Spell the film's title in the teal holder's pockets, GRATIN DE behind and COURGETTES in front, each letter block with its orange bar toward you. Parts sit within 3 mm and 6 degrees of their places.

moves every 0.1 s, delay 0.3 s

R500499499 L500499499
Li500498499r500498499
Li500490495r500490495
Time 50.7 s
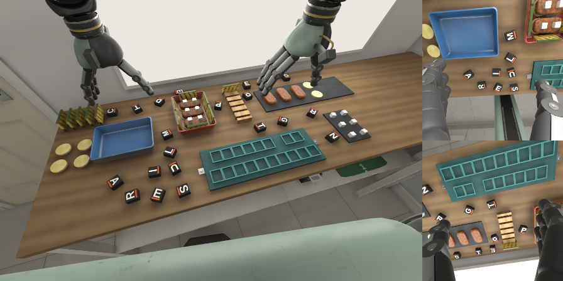C554 R554570348500600499401500488126t500425645i523574647m500574647r477574647e600491290 L439573345500600500599500512126t500576645i523426647m500426647r477426647e402490278

Li500486493r500486493
Li500480489r500480489
Li500485491r500485491
Li500487491r500487491
Li500491492r500491492
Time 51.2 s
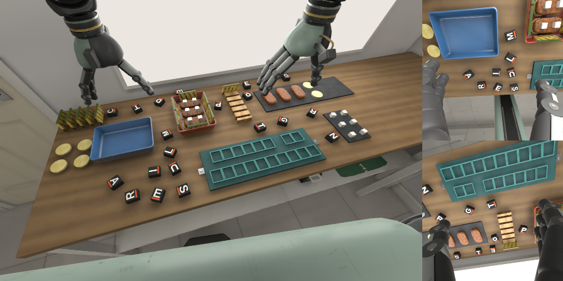C554 R554570348500600499401500488126t500425645i523574647m500574647r477574647e600491290 L439573345500600500599500512126t500576645i523412640m500426647r477412640e402490278

hold
hold
Ri500503499r500503499
Ri500511495r500511495 Li500499500r500499500
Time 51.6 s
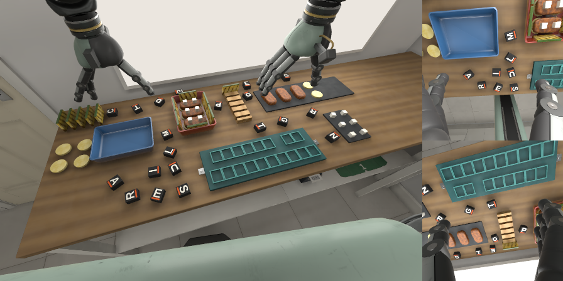C554 R554570348500600499401500488126t500425645i523574647m500574647r477574647e600491290 L439573345500600500599500512126t500576645i523399630m500426647r477399630e402490278

Ri500517491r500517491 Li500500501r500500501
Ri500521487r500521487 Li500500501r500500501
Ri500517489r500517489
Ri500512492r500512492
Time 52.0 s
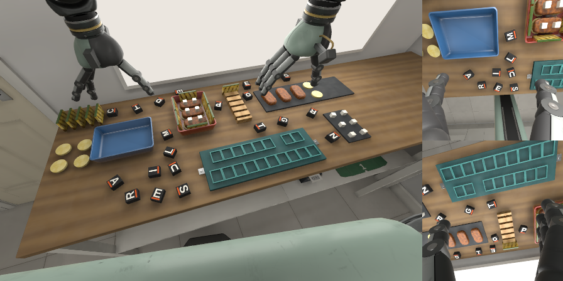C554 R554570348500600499401500488126t500425645i523583643m500574647r477583643e600491290 L439573345500600500599500512126t500576645i523397628m500426647r477397628e402490278

Ri500508494r500508494 Li500499499r500499499
hold
hold
R500497498 L500497498
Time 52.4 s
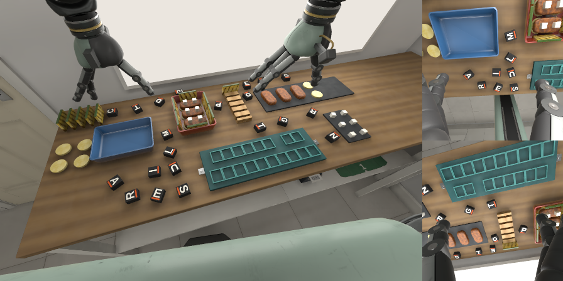C554 R554570348500600499401500488126t500424645i523602630m500574647r477602630e600491290 L439573345500600500599500512126t500576645i523399630m500426647r477399630e402490278

R500490498e498491502 L500490498e501492502
R499481499e498482502 L500481499e501483502
R499475499e497477502 L499475499e502478502
R500475498e497478501 L499475498e503478501
R500476498e497479501 L500477499e502479501
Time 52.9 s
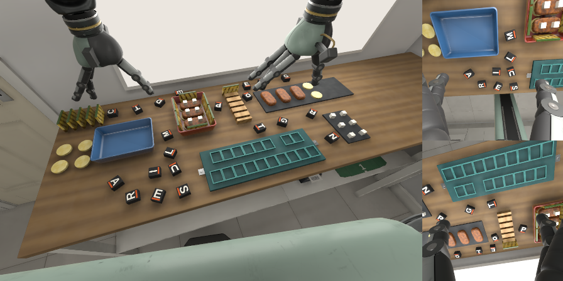C554 R554570348500600499401500488126t500424645i523603629m500574647r477603629e600491289 L439572345500600500599500512126t500576645i523399630m500426647r477399630e402489278

R500478499e498479502 L500478499e502480502
R499481499e499481503 L500482499e500481503
R499488499e500485504 L500489499e499485504
hold
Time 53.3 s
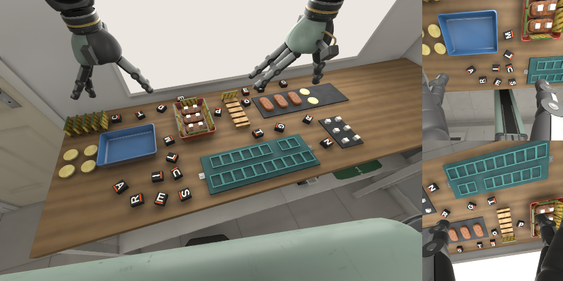C554 R554569348500600499401500488126t500424645i523603629m500574647r477603629e600490289 L439571345500600500599500512126t500576645i523399630m500426647r477399630e403489278

hold
hold
hold
L500498498
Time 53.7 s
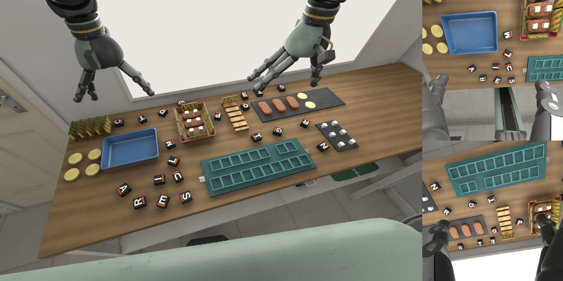C554 R553571348500600499401500488126t500424645i523603629m500574647r477603629e600491290 L439573345500600500599500512126t500576645i523399630m500426647r477399630e402490278

R503501498502500500500t500503500m500497500 L499499498t500497500m500503500
R509507498504500500500t500507500m500494500e509501492 L499501500t500494500m500507500
R519516497508500501500t500509500m500491500e522506485 L498505503501499501500t500491500m500509500
R533527497514500502500t500510500m500490500 L497508506502498501500t500489500m500510500
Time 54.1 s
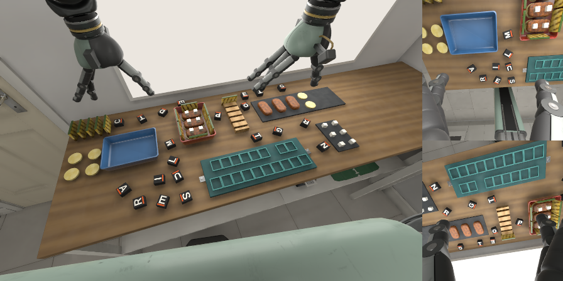C554 R554571348500600500401500488126t500425645i523603629m500573647r477603629e601492289 L439573345500600500599500512126t500575645i523399630m500427647r477399630e402490278

R541534496517500503500t500510500m500489500 L497511508502497502500t500490500m500510500
R540534496517500503500t500508500m500489500 L497513509502497502500t500492500m500511500
R537532497516500502500t500506499m500489499e549553474 L496515510502497502500t500494500m500511500
R532528497514500502500t500506499m500489499e542559476 L494514510502496501500t500494500m500511500
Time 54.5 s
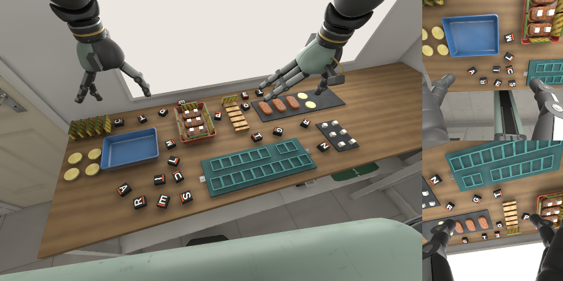C554 R566582348498598518401500488107t500436646i523603629m500561647r477603629e618500280 L438577347499600502599501515107t500563646i523399630m500439647r477399630e403491280

R528525497513501501500t500506500m500489500e534561477 L493514510503496501500t500494499m500511500
R526522497512501501500t500507500m500489500 L493514509503497502500t500493499m500511500
R525521497512500501500t500508500m500489500 L494513508502498502500t500492499m500511500
R523522498511500501500t500509500m500490500 L495512509502497501500t500492500m500511500
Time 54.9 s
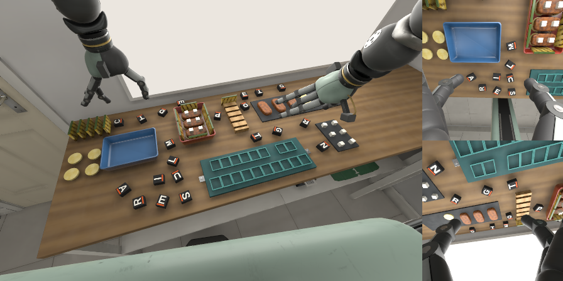C554 R581595347495592539401499488086t500443645i523603629m500548646r477603629e636526268 L435583353496600505598503521087t500556646i523399630m500452647r477399630e402495284

R523523497511500501500t500509499m500495500e502582472 L495513509502497501500t500491500m500505500
R524521497511501501500t500509499m500496500e496568464 L494513508503497502500t500491500m500504500e498513510
R527522496511501500500t500509500e491560456 L493513508503497502500t500491500m500502500e497516511
R528523497512501501500t500509500e481563452 L493514509502497501500t500491500
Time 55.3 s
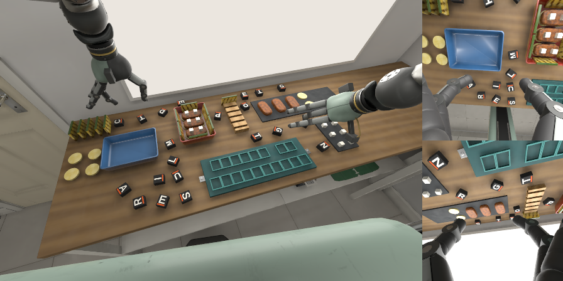C554 R591605347492584554401499487067t500452645i523603629m500536646r477603629e642563256 L433589357493600507597505525067t500548645i523399630m500464647r477399630e403498287

R531527497513501501500t500505500e470568446 L493516511503497501500t500498500i500499499m500505499r500499499
R531529497514500501500t500505500 L493518513503496502500t500491499i500501501m500518496r500501501
R525526496512499500500t500502500m500496500 L492521515504495503500t500498500i500499499m500500499r500499499e503517514
R513522496509498498500t500506499i500498502m500489498r500498502 L491524517504495503500t500496499m500501500e500524516
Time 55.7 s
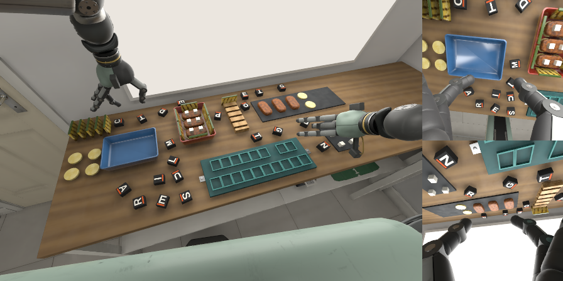C554 R604615346491573568401499488056t500461645i523603629m500535646r477603629e634591235 L431596362491599511595506529056t500540645i523399630m500466647r477399630e402503292

R487513496502494493500t500501500i500500499m500499500r500500499 L490525518504494502500t500499500i500498498m500491502r500498498e501524515
R464508495496489489500t500501500m500503500 L489527519505494502500
R449505494493486486500m500506501 L490526519505495502500i500497497r500497497
R443505492491484486500i500504496r500504496 L490525518505495502500e502526513
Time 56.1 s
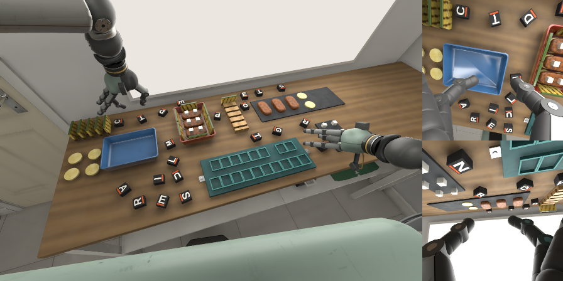C554 R608625345490565575401504484046t500465644i523601630m500528646r477601630e621605223 L427606370486598515592508537048t500536645i523399631m500470646r477399631e402512298

R442504490491483487500i500504496r500504496 L491524518505494502500e502526512
R446505489491484488500 L491523516505495502500
R460503490493487491500 L493517512504497502500
R476502492495491495500 L495511507503498501500
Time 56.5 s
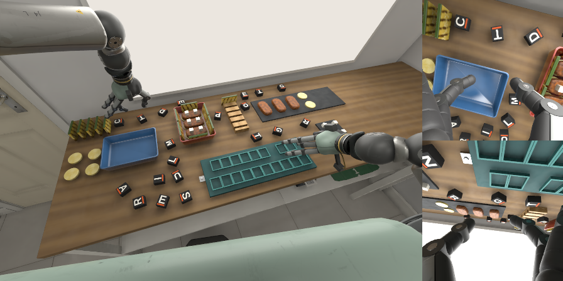C554 R585628342488576564411520460052t500464645i523599632m500534646r477599632e632594237 L423617379481596520589508545051t500536645i523399631m500467647r477399631e404522303

R481501494497493497500 L497507504502498501500
R481501494497494497500 L497506504502498501500
R482501494497494497500i500504496r500504496e499483529 L496507504502498500500
R483501495497494497500e494501525 L496508505502498500500
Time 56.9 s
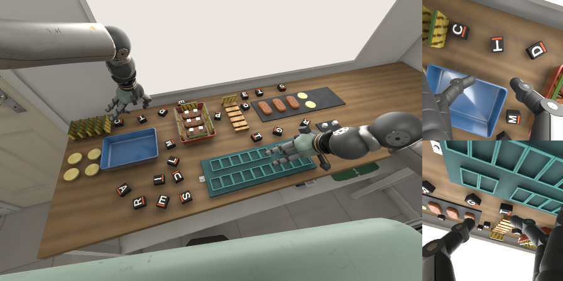C554 R572630339488582556420525446052t500464645i523599632m500534646r477599632e639578254 L421623383478595523587508549051t500536645i523399631m500466647r477399631e406526305

R482502494497494497500e487520524 L496508505
R480501494497493497500i500504496r500504496e485519527 L497507505502499501500
R479501493497493496500e488505531 L497508505502498501500e502515504
R479501493497493496500e490491533 L496508505502498501500e501517505
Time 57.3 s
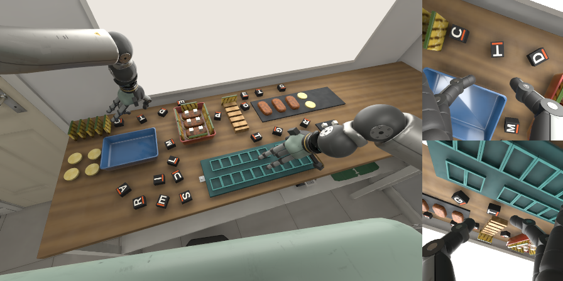C554 R565631337487585551426527438052t500464645i523599633m500534646r477599633e637577265 L420627386477594524585507552051t500536645i523399631m500466647r477399631e407529306

R479501494496493497500i500504496r500504496e491484532 L495509505502498500500
R479501494496493497500e490482532 L495508506502498500500
R478502492496492496500e488482534 L496509506502498501500
R475502491496490496500i500504496r500504496e484482535 L496509506502498501500
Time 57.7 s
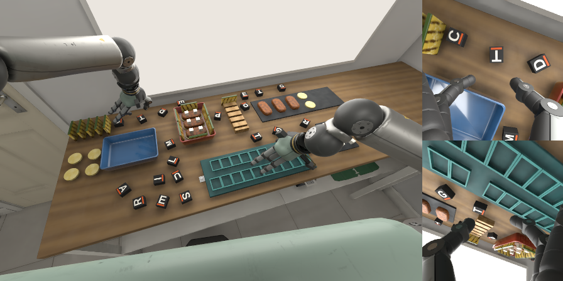C554 R556632335487588546435527429052t500464645i523598633m500534646r477598633e633575278 L418631389476593526584507554051t500536645i523399631m500466647r477399631e407534308

R473502490496490496500e481484536 L496510506502498501500
R473502490496490496500e478484535 L496510507502498501500
R467503487495487496500e471484538 L495511508503498500500e503519505
R455505482493483495500i500504496r500504496e457483547 L495514508503497500500e503522504
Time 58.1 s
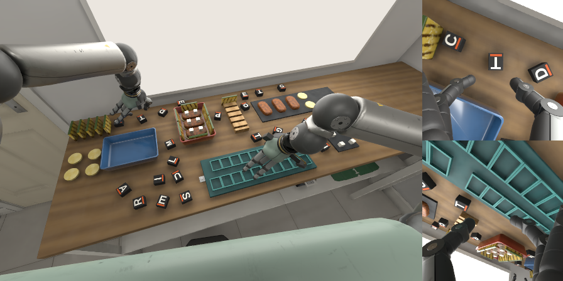C554 R546633332486591539446526420052t500464645i523598633m500534646r477598633e626567293 L417635392473592528582506557051t500536645i523399631m500466647r477399631e410538309

R446506478491480494500e447483549 L494515507503497501500e508519503
R443506476491478495500e441483545 L496513506e507516505
R443506475491477496500r500507494e440480537 L497509503502499500500e505515503
R444506473491477497500i500504496e439471531 L499505500501499500500e502511501
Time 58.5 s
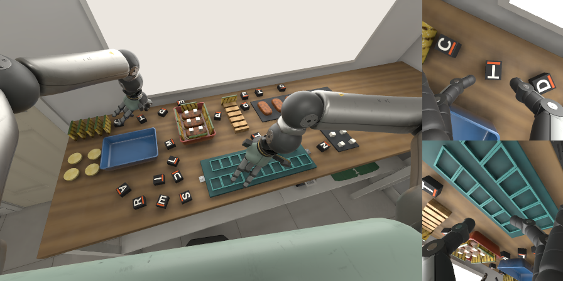C554 R528636325485595526469521407052t500464645i523598633m500534646r477598633e609560312 L415641396472591530580505560051t500536645i523399631m500466647r477399631e411545311

R445505472492478498500r500504496e438471523 L500501499e502507502
R447506471492478499500e442488516 L500501498
R447506470491478501500e450502511
R449506471491479502500i500504496r500504497
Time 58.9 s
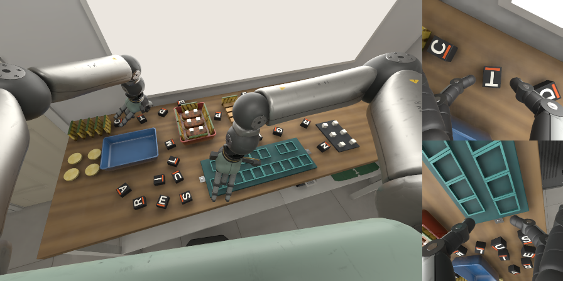C554 R504638314484598509502509400052t500464645i523598634m500534646r477603629e582548326 L414644397471591531579504561051t500536645i523399631m500466647r477399631e412549311

R457508475493482502500r500504496
R470509481496487502500
R483508488498492502500r500501499
R494507494
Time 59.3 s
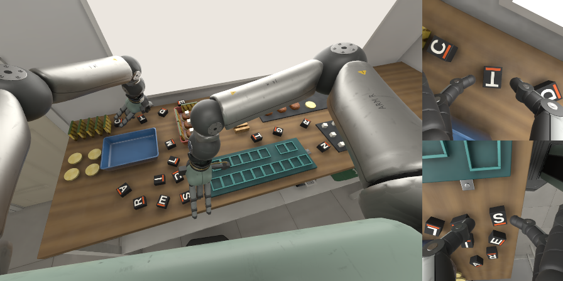C554 R482642302484598491533497406052t500464645i523597634m500534646r477602630e561551330 L414645397471591531579504561051t500536645i523399631m500466647r477399631e412549311

R500504498i500504497
hold
R501500500
Ri500504496
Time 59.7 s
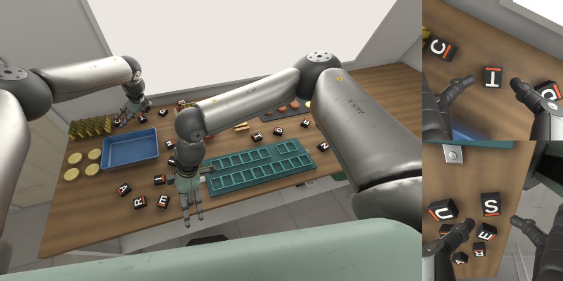C554 R477645299483598488540496408052t500464645i523597634m500534646r477603629e556554330 L414645397471591531579504561051t500536645i523399631m500466647r477399631e412549311

hold
Ri500504497
L501499498
R501499498 L502498497
Ri500501499
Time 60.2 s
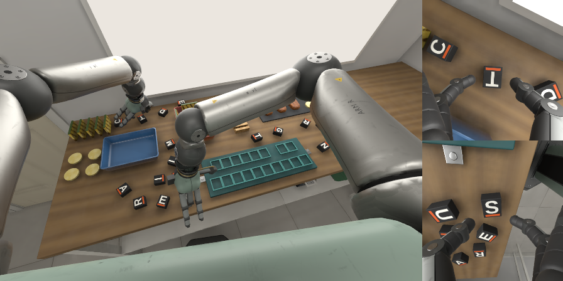C554 R477645299483598488539496408052t500464645i523599632m500534646r477603629e556554330 L414645397471591531579504561051t500536645i523399631m500466647r477399631e412549311

R501499498
hold
R501499499
R501500500t500501500m500499500 Lt500499500i500498498m500502500r500498498
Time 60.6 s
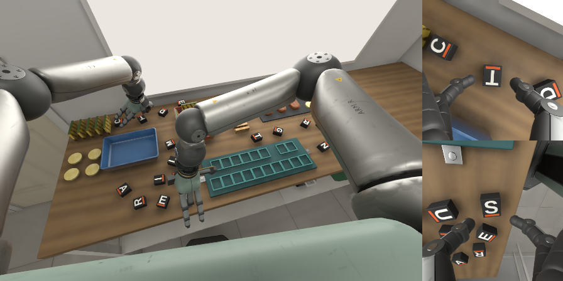C554 R477645299483598488539496408052t500464645i523603629m500534646r477603629e556554330 L415644397471591531579504561051t500536645i523399631m500466647r477399631e412549311

R501506500t500505500m500495500 L499505500t500495500m500505500
R502513500t500508500m500492500 L498512501t500492500m500508500
R502516500499499500500t500511500m500489500 L498515501t500489500m500510500
R501516500t500503500m500496499 L499514501t500495500m500505500
R501512500t500511497i500496503m500484495r500496503 L500511499t500495500m500505500
